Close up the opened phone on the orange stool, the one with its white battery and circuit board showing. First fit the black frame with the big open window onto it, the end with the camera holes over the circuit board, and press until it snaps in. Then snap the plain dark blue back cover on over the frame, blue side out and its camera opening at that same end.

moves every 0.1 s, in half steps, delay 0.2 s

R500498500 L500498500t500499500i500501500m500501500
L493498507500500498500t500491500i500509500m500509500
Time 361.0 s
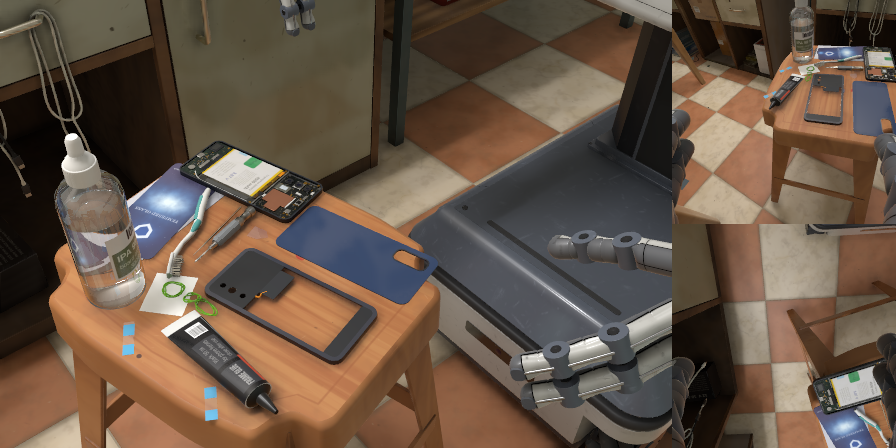C543 R477603465499600500562500422126t500425646i512574647m488574647e501544473 L535597334414544526535515592126t500575645i512426647m488426647e597566342

L482498517497500496500t500488500i500512500m500512500
L462500533494500489500t500489500i500511500m500511500
L440504548491502481500t500492500i500511500m500511500
L423508561488502473500t500493500i500511500m500511500
L416516566485504466500t500494500i500511500m500511500
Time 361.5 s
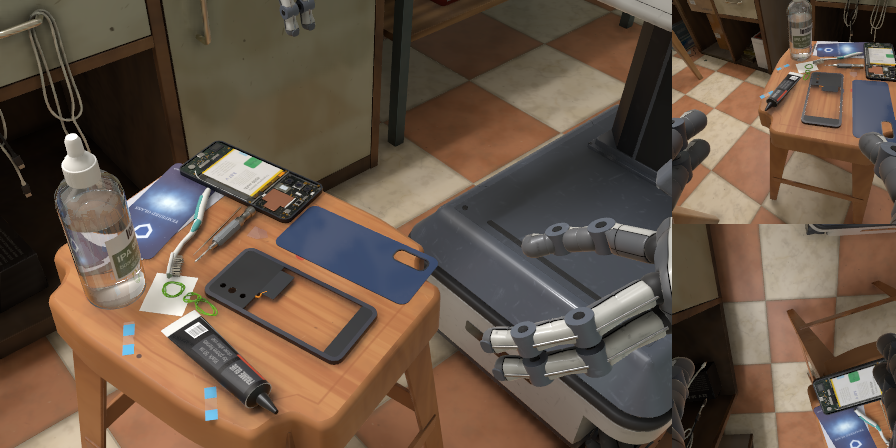C543 R476603465499600500562500422126t500425646i512574647m488574647e500544472 L528598340418552525537515592104t500562646i512440647m488440647e590563347

L414522568482504458500t500494500i500511500m500511500
L412528568480504454500t500494500i500511500m500511500
L414534568479504450500t500493500i500504500m500504500
L416542566479506446500t500492500i500504500m500504500
L420548563478508444500t500491500i500504500m500504500
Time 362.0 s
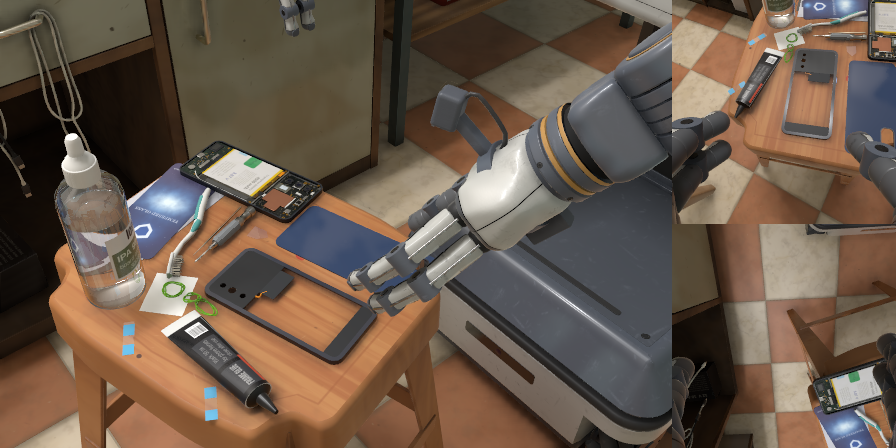C543 R476603465499600500562500422126t500425646i512574647m488574647e500544472 L506605357444581517546513588079t500552646i512456647m488456647e559555364

L421556561478508440500t500502500i500501500m500501500
L432558551478506444500t500496499i500507499m500507499
L445556540481504450500t500499500i500502500m500502500
L465546527487502463500t500496500
L482536517493502479500i500501500m500501500
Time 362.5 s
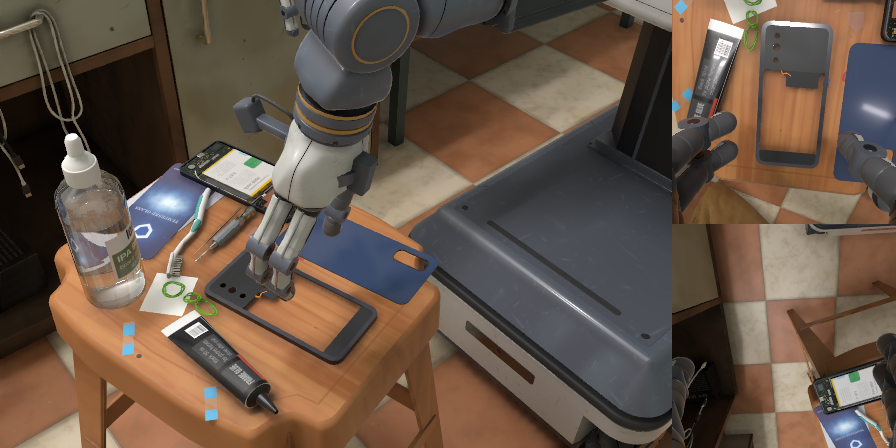C543 R476603465499600500562500422126t500425646i512574647m488574647e500544472 L488620371490599503555503584067t500545646i512461646m488461646e517558379

L497520506t500490499i500507499m500507499
L500506502500500498500t500497500i500499500m500499500
hold
hold
L502498500
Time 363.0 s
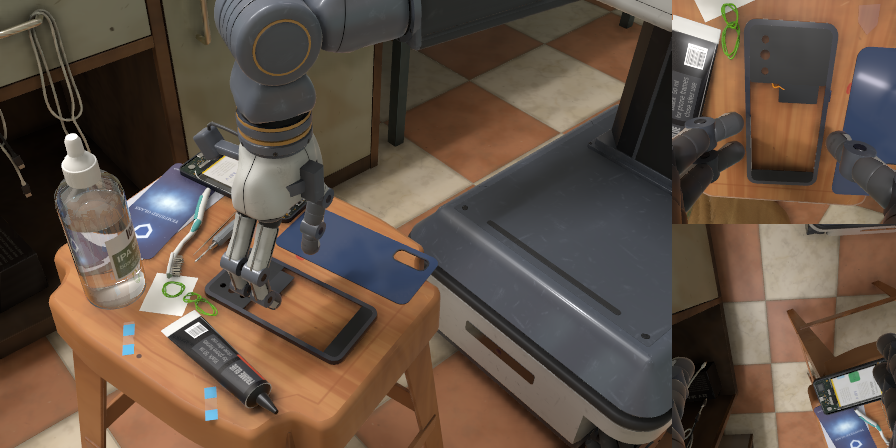C543 R476603465499600500562500422126t500425646i512574647m488574647e500544473 L486626373500600500556500583061t500540646i512461647m488461647e509563382

hold
hold
L502496500
hold
L502496500
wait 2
L500514502
L500532502
L500538502
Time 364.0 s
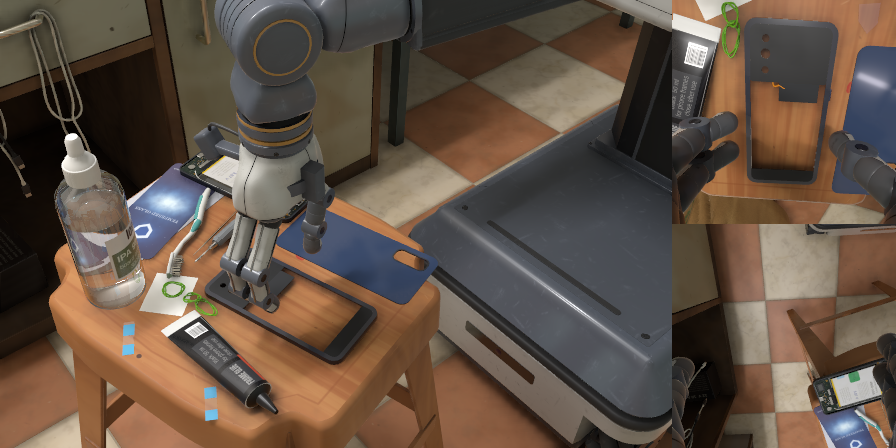C543 R476603465499600500562500422126t500425646i512574647m488574647e500544472 L486626373500600500556500583064t500541646i512460647m488460647e510563382

L500530502
L502522502
L502516502
L502508500
L500506500
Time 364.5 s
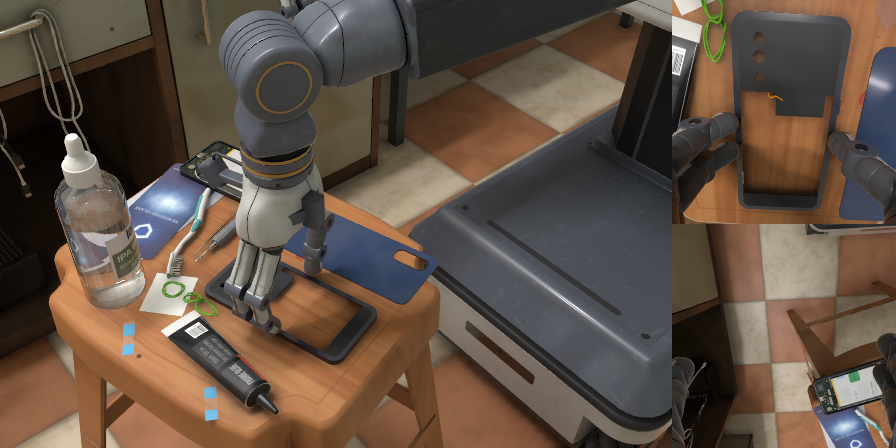C543 R476603465499600500562500422126t500425646i512574647m488574647e500544472 L486635373500600500556500583064t500541646i512460647m488460647e509570383

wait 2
Lt500496500i500504500m500504500
Lt500495500i500505500m500505500
hold
Lt500495500i500505500m500505500
Lt500495500i500505500m500505500
Lt500495500i500505500m500505500
Lt500495500i500505500m500505500
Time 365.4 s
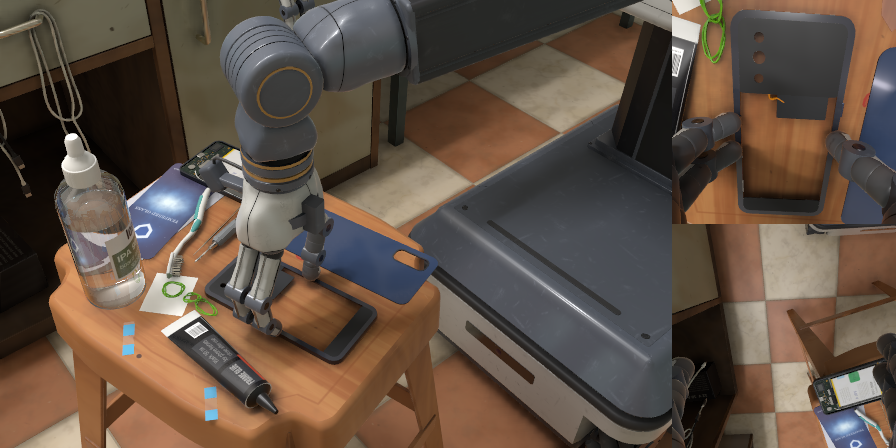C543 R476603465499600500562500422126t500425646i512574647m488574647e500544472 L486635373500600500556500583058t500538646i512462647m488462647e509570382

Lt500498500i500505500m500501500
Lt500497499i500502500m500502500
Lt500493498i500505499m500505499
Lt500489498i500508499m500508499
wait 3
L502494502
L502484502
L502470500
L500462500500504500500
L499464504500516500500
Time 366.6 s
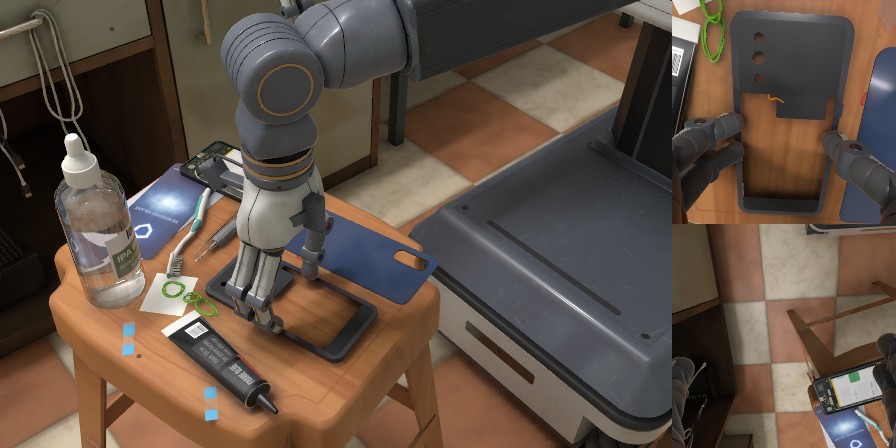C543 R476603465499600500562500422126t500425646i512574647m488574647e500544472 L486633373500600500556500583056t500536646i512463647m488463647e510568383

L498472512500532500500
L495476525500558500500
L493478535500582502500
L490482546500594502500
L489486550500596502500
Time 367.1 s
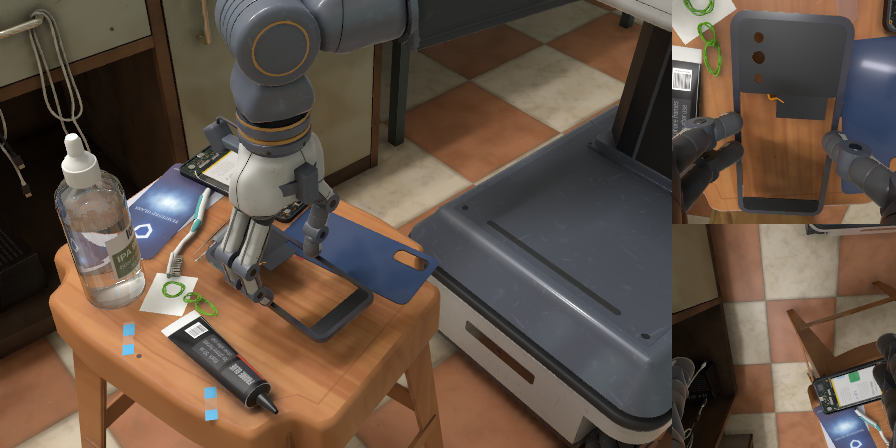C543 R476603465499600500562500422126t500425646i512574647m488574647e500544472 L485626377500600500578501562056t500536646i512463647m488463647e509562387

L489490552500596500500
L489492554498594500500
L487492554498594502500
L487494554500596502500
L487496556500596500500
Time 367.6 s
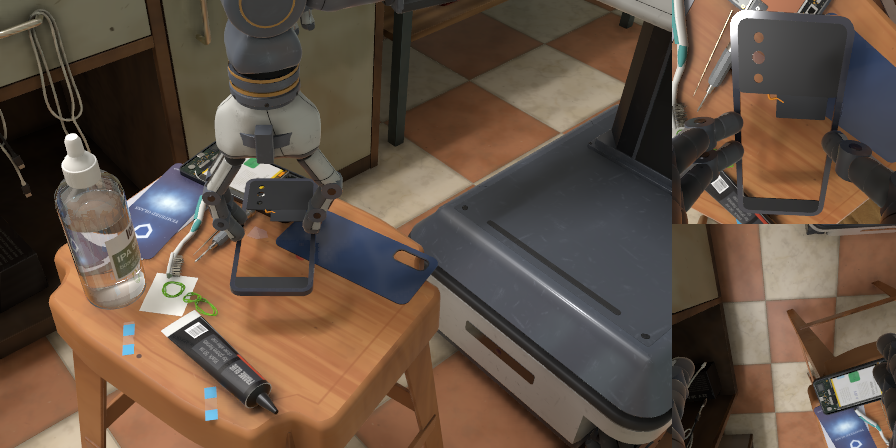C543 R476603465499600500562500422126t500425646i512574647m488574647e500544472 L482623390498600499598501482056t500536646i512463647m488463647e507561398

L487498556498596500500
L487498556498596502500
L487500554498596502500
L487502554496594501500
L489504556496594501500
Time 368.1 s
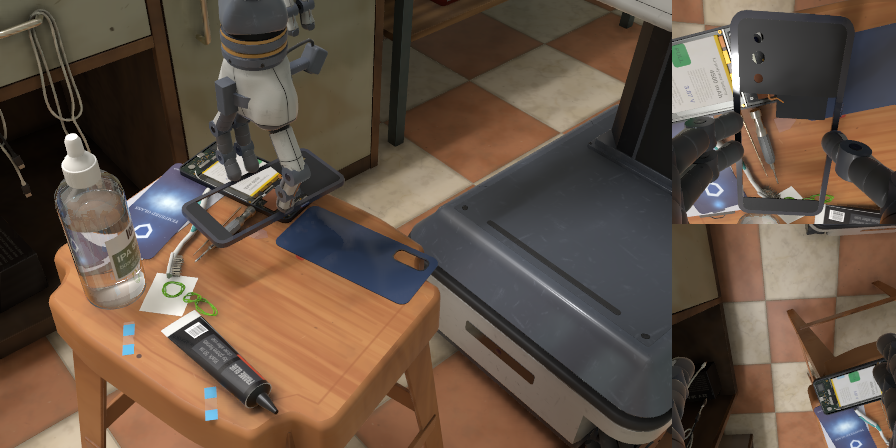C543 R476603465499600500562500422126t500425646i512574647m488574647e500544472 L478623404497600500551501414056t500536646i512463647m488463647e505561410

L489506552496594501500
L490508548498592500500
L491508540498582500500
L494508531498566500500
L497510521498544502500
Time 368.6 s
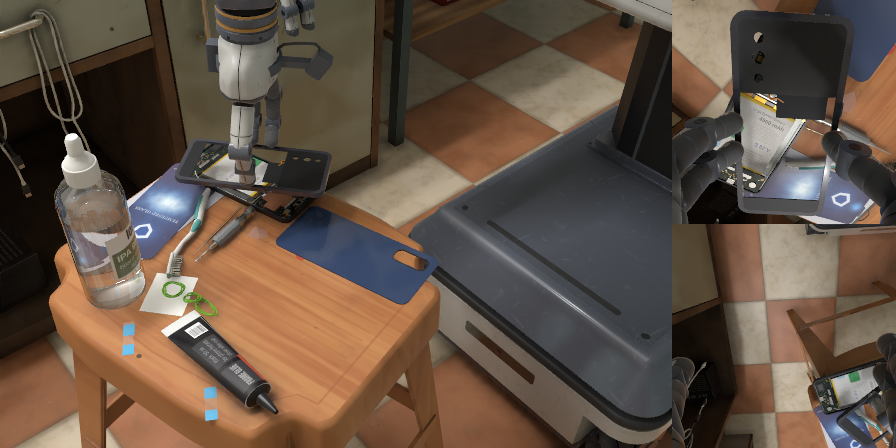C543 R476603465499600500562500422126t500425646i512574647m488574647e500544472 L475625417496600499471498404056t500536646i512463647m488463647e502563421

L500510512498524502500
L501504504500510500500
hold
hold
hold
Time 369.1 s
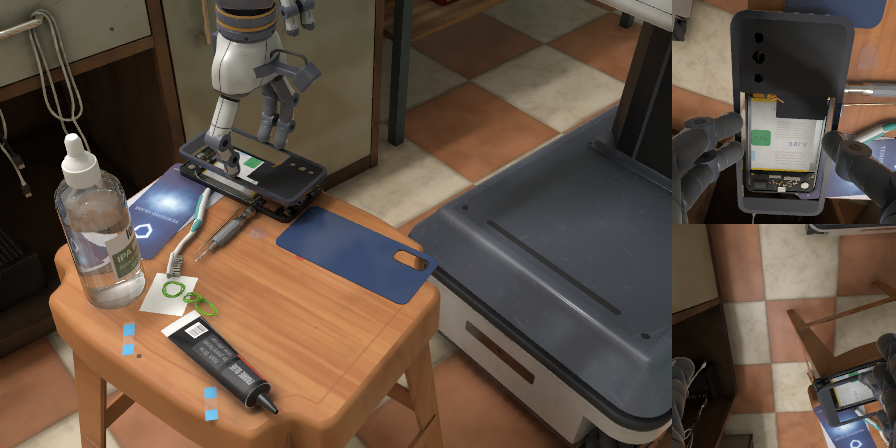C543 R476603465499600500562500422126t500425646i512574647m488574647e500544472 L474628421495600499445497417056t500536646i512463647m488463647e502564423

hold
L500508502498500502500
L500520502499502504500
L500522502
L500514500
L498508500
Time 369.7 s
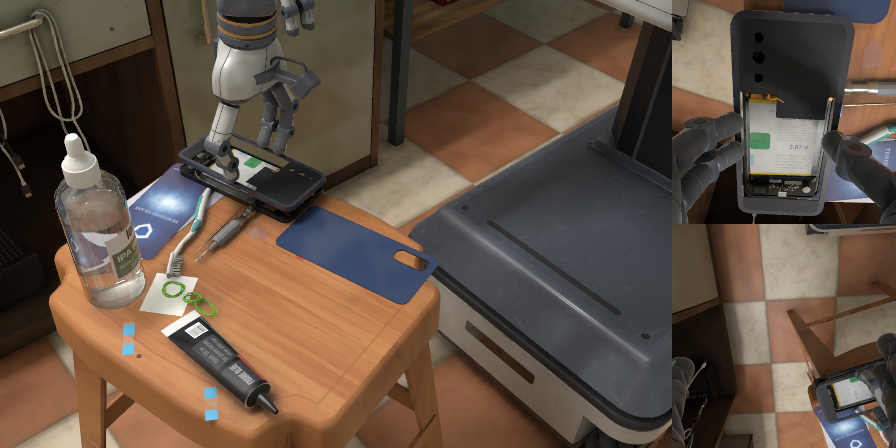C543 R476603465499600500562500422126t500425646i512574647m488574647e500544472 L474631421494600499444495417056t500536646i512463647m488463647e503567424

L498504498
L498500498
L498498498
L498498500500500498500
L498500500501500496500
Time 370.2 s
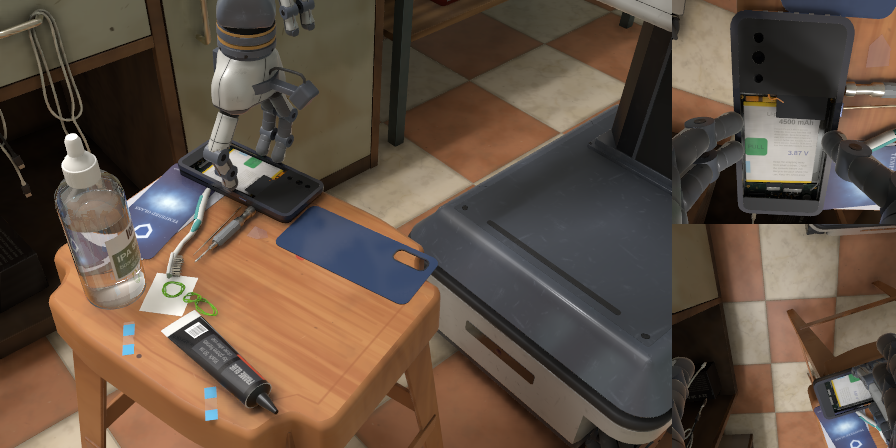C543 R476603465499600500562500422126t500425646i512574647m488574647e500544472 L473633421494600499444495417056t500536646i512463647m488463647e502569424

L498502500503500494500
L500504498503500494500
L502504498
L502504500
hold
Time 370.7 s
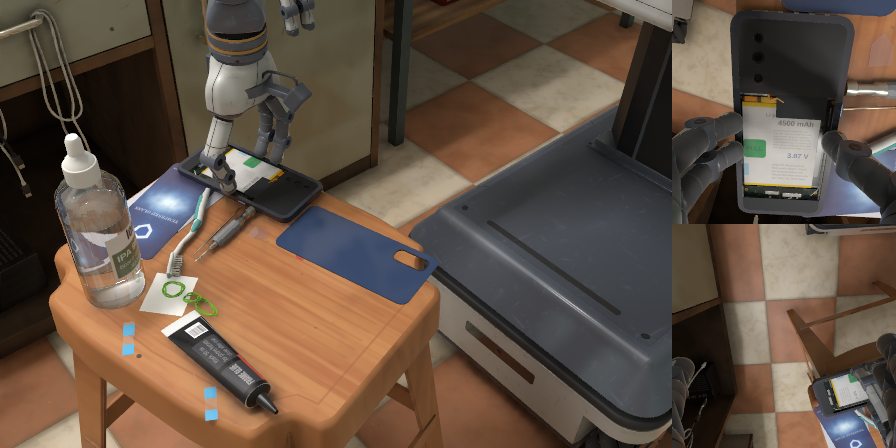C543 R476603465499600500562500422126t500425646i512574647m488574647e500544472 L473634421498600500444499417056t500536646i512463647m488463647e499569423

hold
L500498500
L502494500
hold
hold
hold
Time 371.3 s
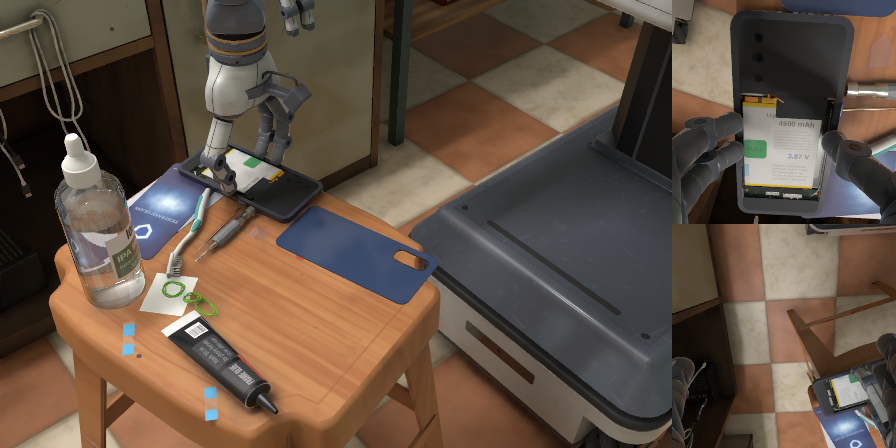C543 R476603465499600500562500422126t500425646i512574647m488574647e500544472 L473634421498600500444499417056t500536646i512463647m488463647e499569423

hold
hold
L500494502
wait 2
L500496500
hold
Lt500490498i500508499m500508499
L502494500t500494499i500505499m500505499
L502492500t500501500i500499500m500499500
Lt500506500i500496500m500496500
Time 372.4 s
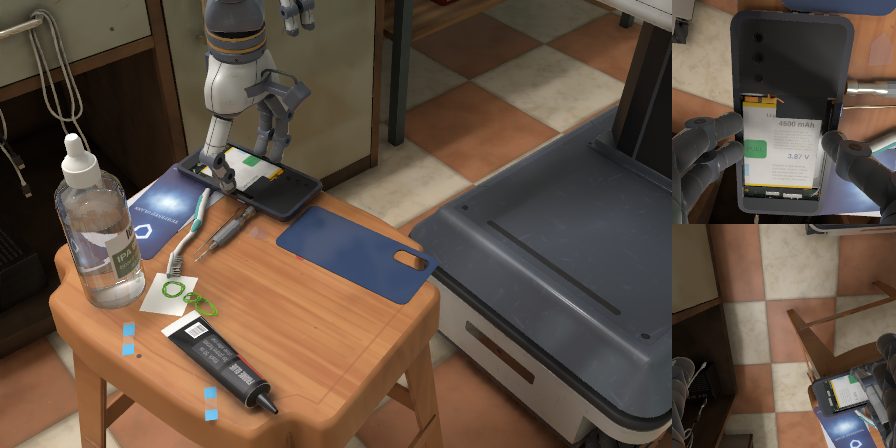C543 R476603465499600500562500422126t500425646i512574647m488574647e500544472 L473633421498600500444499417056t500536646i512463647m488463647e499569423

Lt500507500i500495500m500495500
Li500496500m500496500
hold
Lt500501500
hold
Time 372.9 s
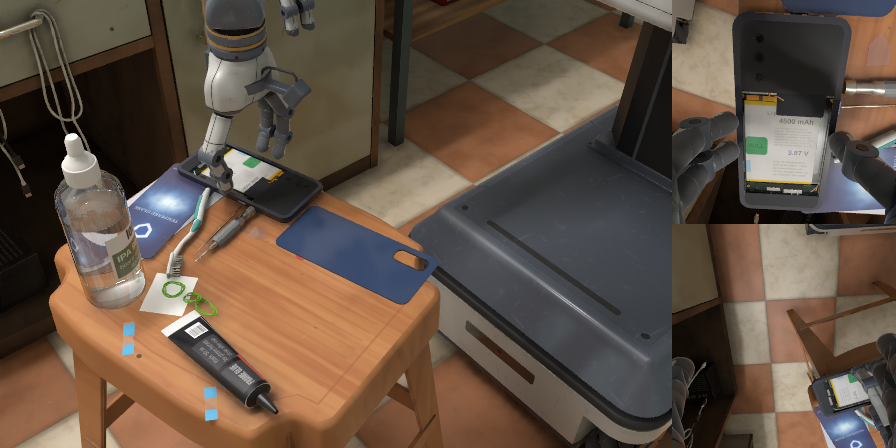C543 R476603465499600500562500422126t500425646i512574647m488574647e500544472 L473632421498600500444499417066t500542646i512459647m488459647e499568423

hold
hold
hold
hold
hold
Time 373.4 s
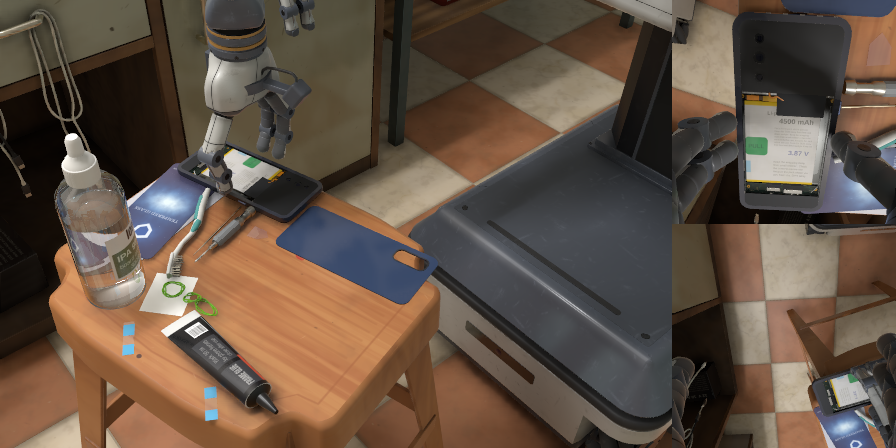C543 R476603465499600500562500422126t500425646i512574647m488574647e500544472 L473633421498600500444499417067t500543646i512459647m488459647e499568423

hold
hold
hold
hold
hold
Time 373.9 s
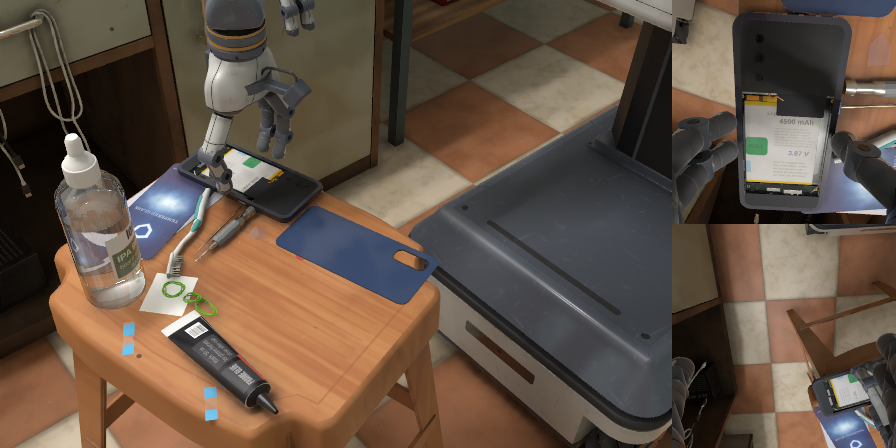C543 R476603465499600500562500422126t500425646i512574647m488574647e500544472 L473633421498600500444499417067t500543646i512459647m488459647e499568423

hold
hold
L503486496
L511472490
L531462472
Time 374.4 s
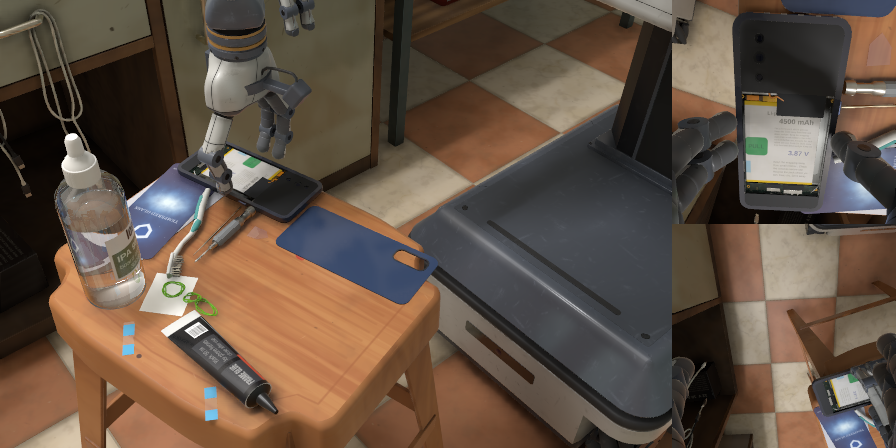C543 R476603465499600500562500422126t500425646i512574647m488574647e500544472 L473632421498600500444499417067t500543646i512459647m488459647e499568423

L550460453500500498500
L566468435
L577480427
L580492423500500498500
L579500425
